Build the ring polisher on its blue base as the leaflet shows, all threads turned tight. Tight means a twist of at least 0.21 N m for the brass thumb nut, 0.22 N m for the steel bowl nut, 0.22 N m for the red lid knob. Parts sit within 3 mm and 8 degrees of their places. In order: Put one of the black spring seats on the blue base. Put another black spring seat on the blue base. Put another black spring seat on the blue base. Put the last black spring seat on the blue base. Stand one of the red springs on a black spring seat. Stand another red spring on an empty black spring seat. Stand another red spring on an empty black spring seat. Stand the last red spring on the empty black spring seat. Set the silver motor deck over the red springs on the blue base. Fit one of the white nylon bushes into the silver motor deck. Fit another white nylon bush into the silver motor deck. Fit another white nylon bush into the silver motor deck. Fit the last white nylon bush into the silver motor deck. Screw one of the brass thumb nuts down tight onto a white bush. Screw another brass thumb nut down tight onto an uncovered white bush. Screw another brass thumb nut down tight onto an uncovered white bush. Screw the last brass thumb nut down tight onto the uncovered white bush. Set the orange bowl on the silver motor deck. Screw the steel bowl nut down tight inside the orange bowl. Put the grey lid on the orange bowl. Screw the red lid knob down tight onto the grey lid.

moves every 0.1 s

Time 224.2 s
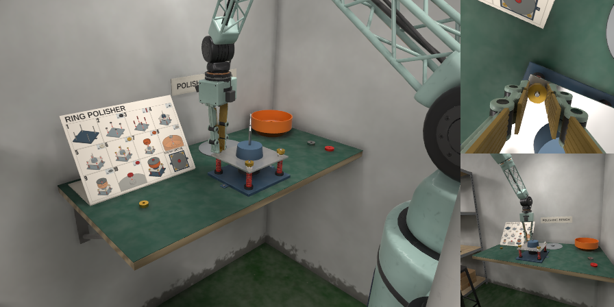C523 R487625564500600500561500579027e525453494

R500500500500540500500
R500500500500540500500
R500500500500539500500
R500500500500539500500
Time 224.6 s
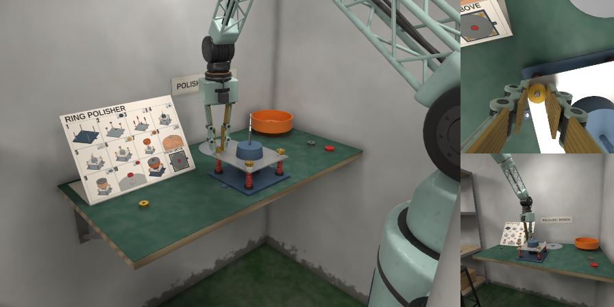C523 R487625564500600500596500529027e525453494

R500500500500539500500
R500500500500540500500
R500500500500540500500
R500500500500540500500
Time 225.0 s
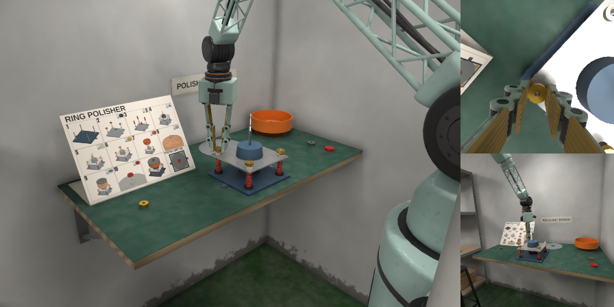C523 R487625564500600500595500469027e525453494

R500500500500540500500
R500500500500539500500
R500500500500539500500
R500500500500540500500
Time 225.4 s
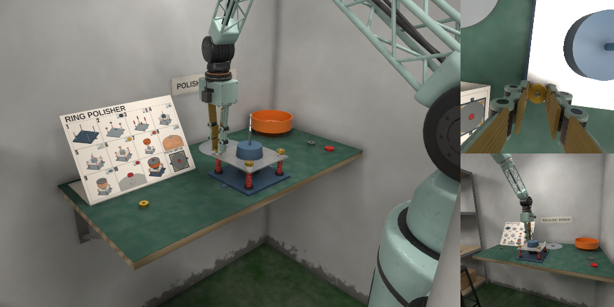C523 R487625564500600500560500420027e525453494

R500500500500540500500
R500500500500539500500
R500500500500539500500
R500500500500540500500
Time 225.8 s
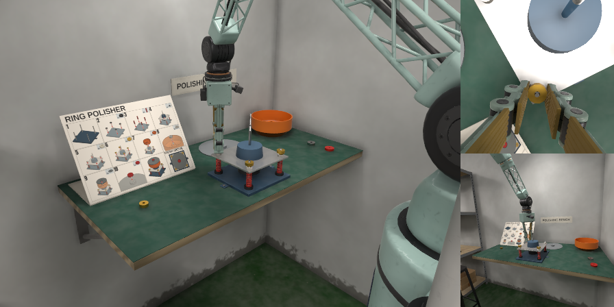C523 R487625564500600500503500400027e525453494

R500500500500540500500
R500500500500540500500
R500500500500538500512
R500500500500531500500
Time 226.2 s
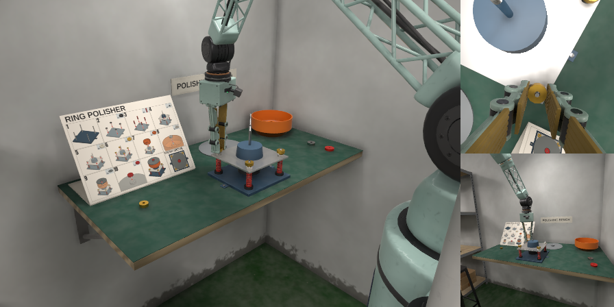C523 R487625564500600500446500416027e525453494

R500500500500519500500
R500500500500502500500
R500500500500484500500
R500500500500470500500
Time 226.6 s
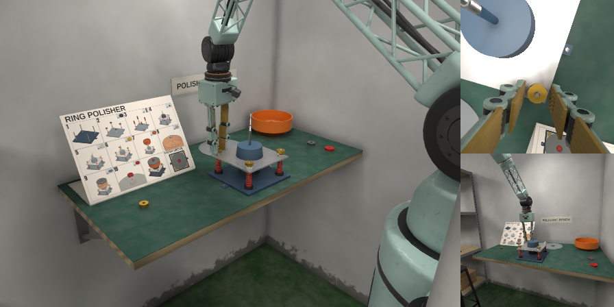C523 R487625564500600500441500419039e524453494

R500500500500463500500
R500500500500460500500
R500500500500460500500
R500500500500461500500
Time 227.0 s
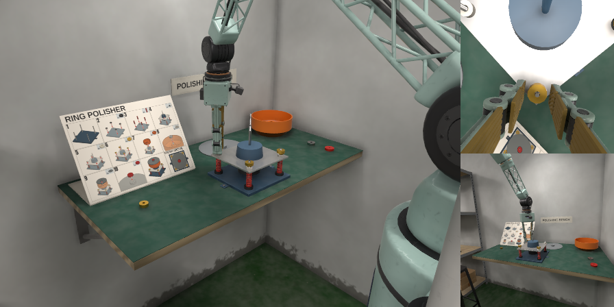C523 R487625564500600500496500400039e525453494

R500500500500461500500
R500500500500460500500
R500500500500460500500
R500500500500461500500
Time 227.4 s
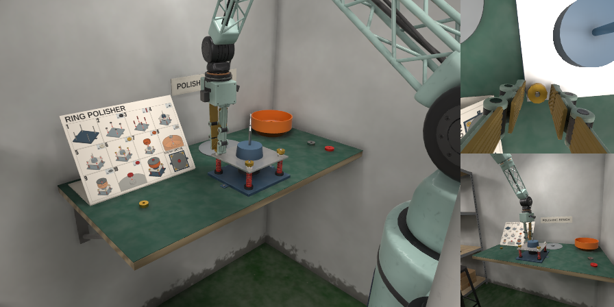C523 R487625564500600500554500416039e525453494

R500500500500461500500
R500500500500460500500
R500500500500460500500
R500500500500461500500
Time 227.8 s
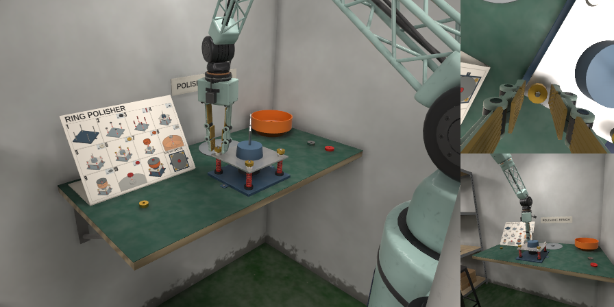C523 R487625564499600500593501463039e525453494

R501500500500461499500
R501500500500460499500
R500500500500460500500
R500500500500460500500
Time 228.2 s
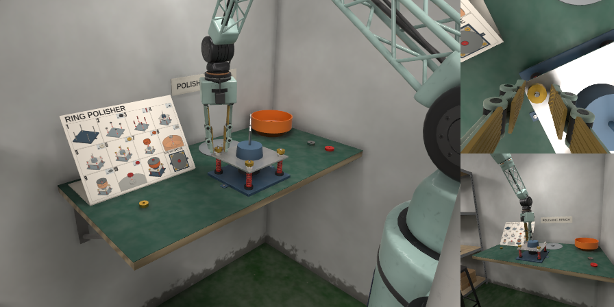C523 R487625564500600500597500523039e525453494

R500500500500461500500
R499500500500461500500
R500500500500460500500
R500500500500460500500
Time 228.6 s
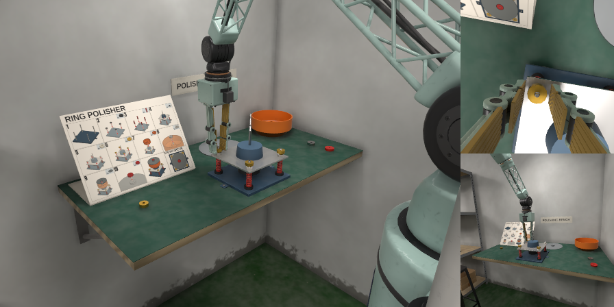C523 R487625564500600500566500575039e525453494

R500500500500461500500
R500500500500461500500
R500500500500460500500
R500500500500460500500
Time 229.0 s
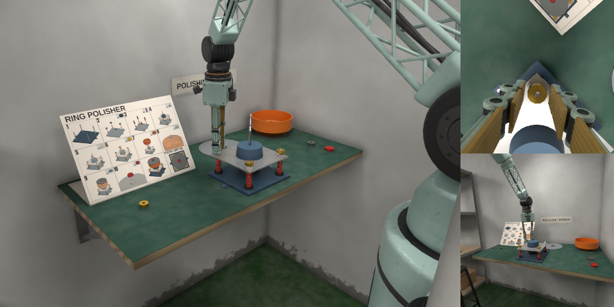C523 R487625564500600500511500599039e525453494

R500500500500460500500
R500500500500461500500
R500500500500461500500
R500500500500460500500
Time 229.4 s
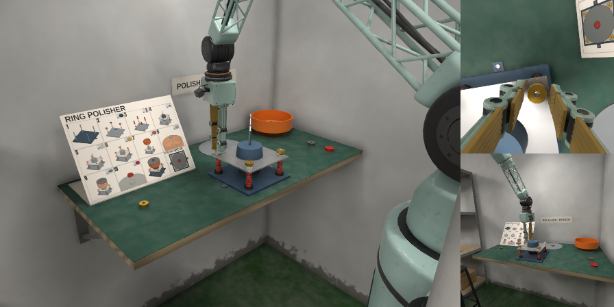C523 R487625564500600500452500588039e525453494

R500500500500460500500
R500500500500461500500
R500500500500461500500
R500500500500461500500
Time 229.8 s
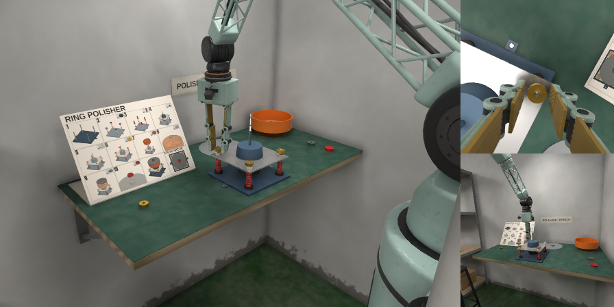C523 R487625564500600500410500544039e525453494

R500500500500464500482
R500500500500471500500
R500500500500483500500
R500500500500502500500
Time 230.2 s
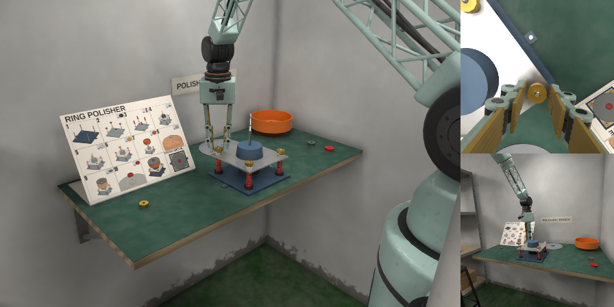C523 R487625564500600500400500503030e524453494

R500500500500519500500
R500500500500532500500
R500500500500538500500
R500500500500540500492
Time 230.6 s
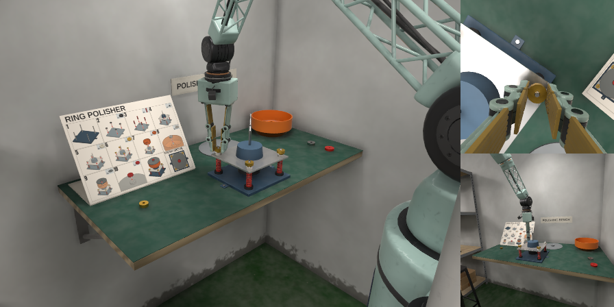C523 R487625564500600500410500544028e524453494

R500500500500540500500
R500500500500540500500
R500500500500540500500
R500500500500540500500
